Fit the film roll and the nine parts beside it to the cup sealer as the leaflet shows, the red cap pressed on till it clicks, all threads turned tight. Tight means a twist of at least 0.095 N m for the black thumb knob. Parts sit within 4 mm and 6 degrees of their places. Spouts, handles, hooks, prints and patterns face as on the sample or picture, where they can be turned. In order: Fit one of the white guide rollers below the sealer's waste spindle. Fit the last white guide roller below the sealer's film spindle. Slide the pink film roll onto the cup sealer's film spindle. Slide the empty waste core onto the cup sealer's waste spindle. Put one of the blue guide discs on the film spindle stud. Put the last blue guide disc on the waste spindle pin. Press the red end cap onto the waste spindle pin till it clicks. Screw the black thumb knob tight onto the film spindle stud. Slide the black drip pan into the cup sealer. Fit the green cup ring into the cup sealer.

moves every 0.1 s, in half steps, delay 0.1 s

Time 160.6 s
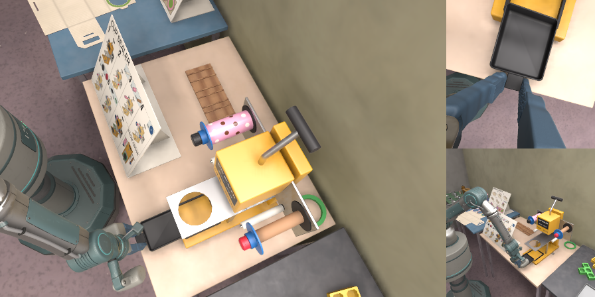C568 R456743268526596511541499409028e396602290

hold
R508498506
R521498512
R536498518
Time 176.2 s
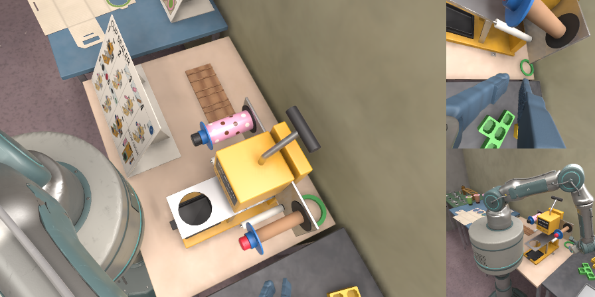C568 R553698244531566569588453505023e502569222

R539528537489466487500
R537528538490466486500
R537528537488466486500
R537528536489466485500
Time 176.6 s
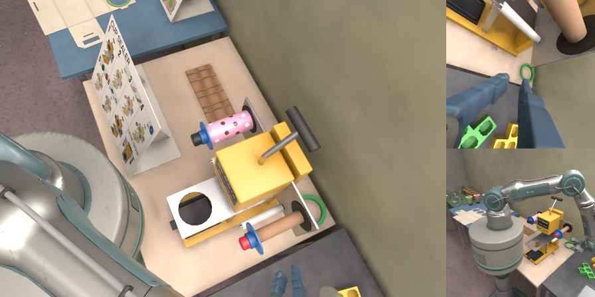C568 R562704251520568570579447530023e509577229

R538528536489466486500
R536530535488466486500
R538528537489466486500
R536528539490466485500
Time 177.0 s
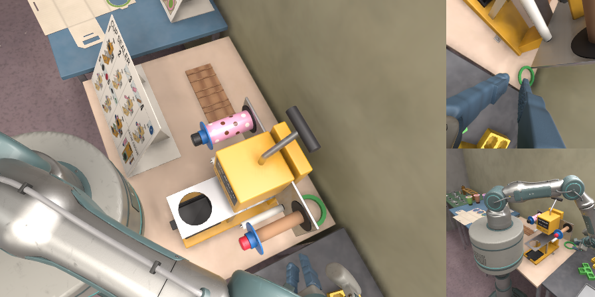C568 R569709257511572569566443549023e516585237

R535528540489466485500
R533530539488466486500
R533530540489466485500
R532530541488466485500
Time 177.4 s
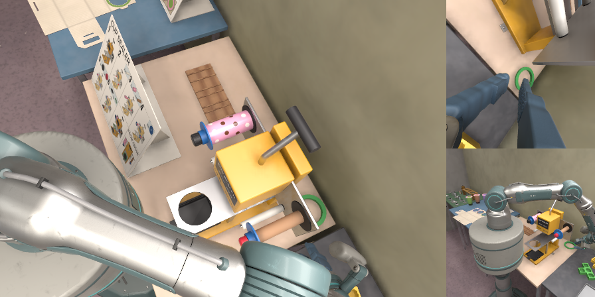C568 R577717266500577564543442569023e521593245

R532528543489466484500
R532528546488466484500
R527530550487468486500
R524532553488468485500
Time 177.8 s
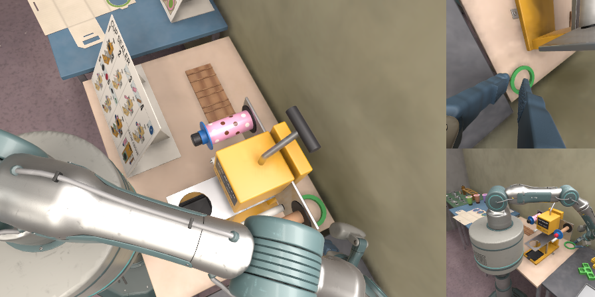C568 R585723275493582557519445581023e524602255

R516536563487466485500
R509540572486466486500
R500542584485470487500
R492546590485474488500
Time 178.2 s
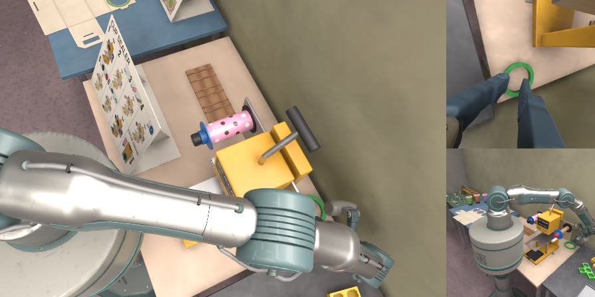C568 R589730285489587548497451587023e526610266

R486544591488478488500
R484542587488482489500
R486528567492488492500
R490518545495494495500
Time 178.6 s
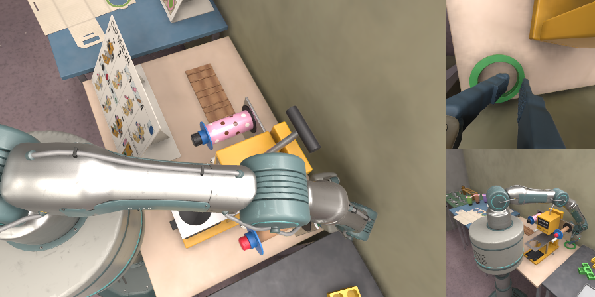C568 R587740305488592536476462589023e527614281

R494506519
hold
R498496499500500500500
hold
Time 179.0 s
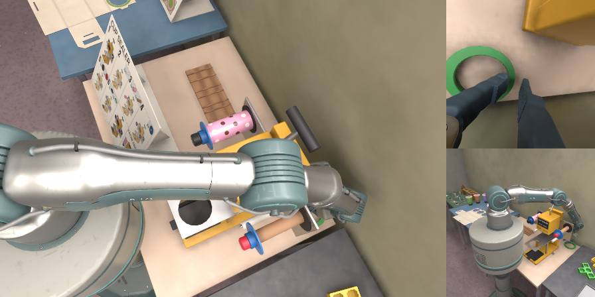C568 R587743311490593534473464589023e526615285

hold
R500500500
R504502501
R502506501
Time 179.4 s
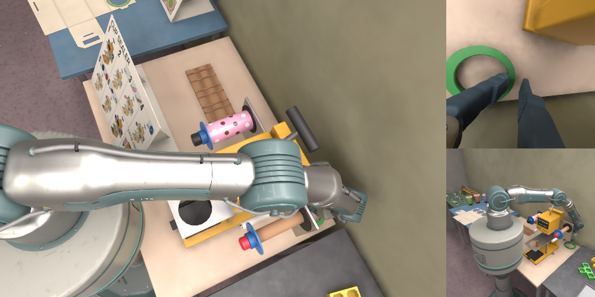C568 R587743311489593534473464589023e526615285

R500508500
R498516499
R498520499
R497518497
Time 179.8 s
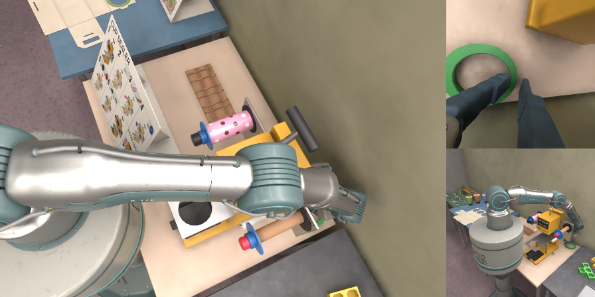C568 R588746311489593534473464589023e526620285

R497510495
hold
hold
R498496501
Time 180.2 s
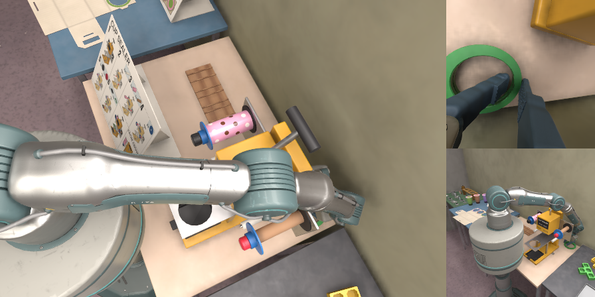C568 R588749310489593534473464589023e525623285

R498496501501500498485
hold
hold
hold
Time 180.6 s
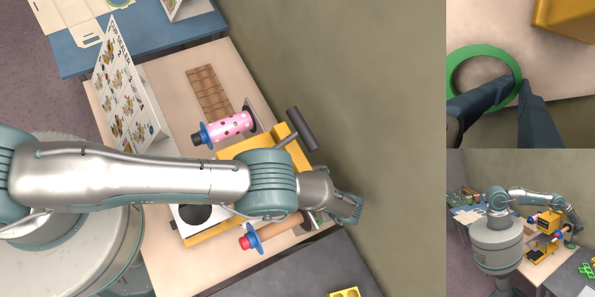C568 R588749311490593534473464589014e525623285

R498492499
R496484501
R496478501
R496474501
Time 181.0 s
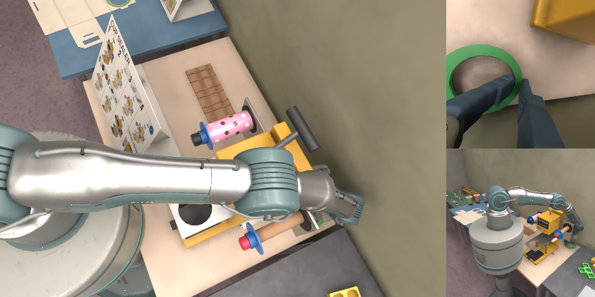C568 R588748311490593534473464589014e525622285

R496480499
R498486499
hold
hold
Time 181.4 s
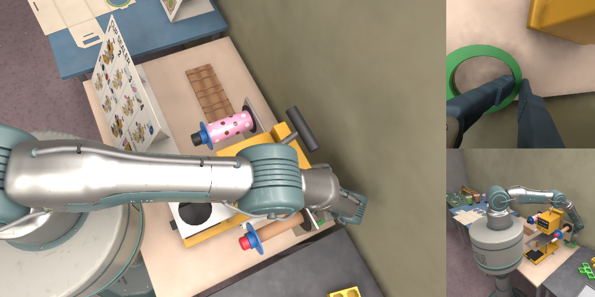C568 R588745310490593534473464589014e526618285

hold
hold
hold
R496496501
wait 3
R497484491
R496468480500498500500
R498440460
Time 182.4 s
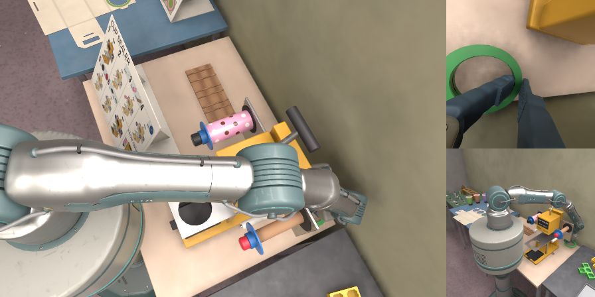C568 R588745310490593534473464589014e526617285

R500420446501496503500
R504406434
R505406430501496503500
R503404432502498501500
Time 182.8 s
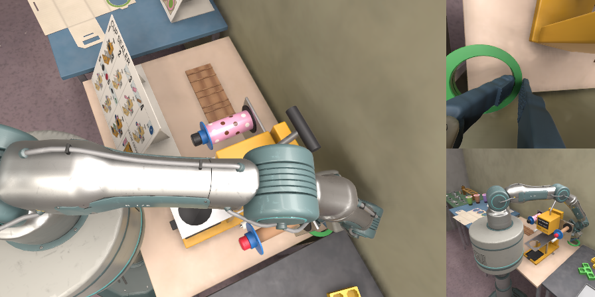C568 R588731300489593535471463588014e527604278

R497404432
R489404431
R481406430500500500500
R472408432503502499500
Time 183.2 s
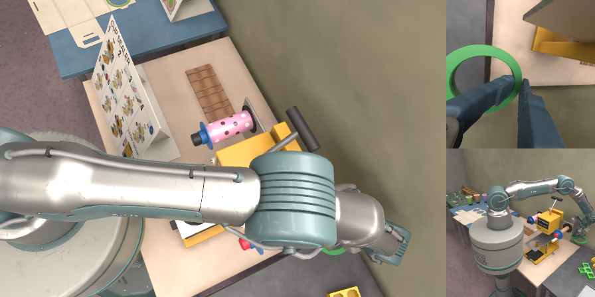C568 R588712286489593536471463588014e526588270

R463410433
R452412436501504498500
R441416441501502498500
R430420451501502496500
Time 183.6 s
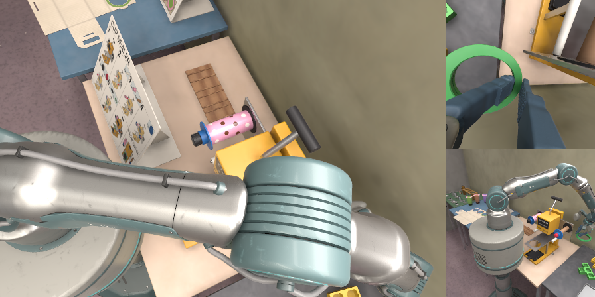C568 R582695272491592537472462588014e520570262

R420424461501502496500
R410428473
R405430484501502498500
R401436496501502496500
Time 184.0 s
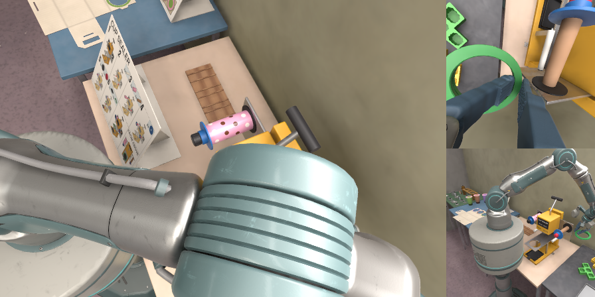C568 R567680264494592538472462588014e509550256

R398438506501504496500
R396446516
R394454523501502498500
R393468530503502497500
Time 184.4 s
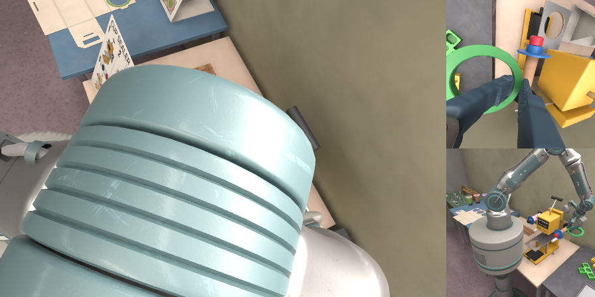C568 R547668264498592538473462589014e495532257

R390478533
R389494539502502499500
R392508545500502500500
R397526551501502502500
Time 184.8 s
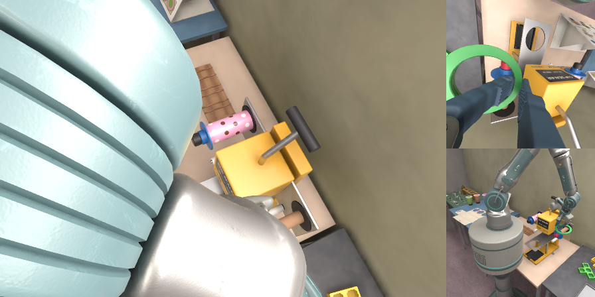C568 R526664270501592540474462589014e482522260

R405540553501500504500
R417556554501500506500
R429568557498500508500
R441576558498498508500
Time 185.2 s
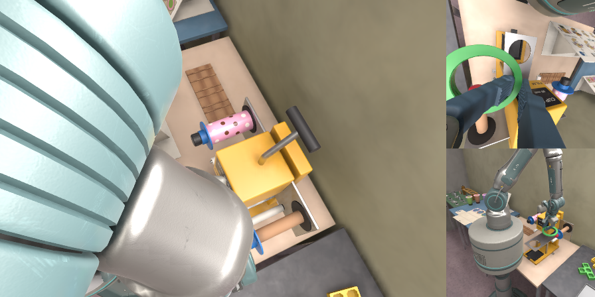C568 R507672281499592540475461589014e484522262

R451582558498498508500
R461582559498498508500
R469582558496500507500
R475578558495500505500
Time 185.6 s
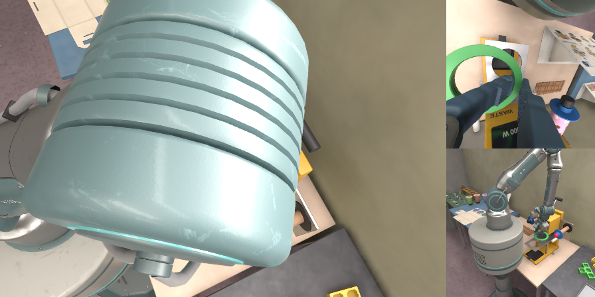C568 R497689292493592539477461589014e500535268

R480574555495500503500
R485558544496500501500
R491538529
R495516513
